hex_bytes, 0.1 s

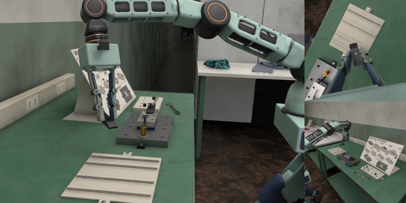R -115 251 847, 17 94 -30, -82 -4 -58, 25. Base. Camera 387, 1 25 97, 100 -3 0

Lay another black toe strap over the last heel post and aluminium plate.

7F77A27D582D78566AE4A800800800
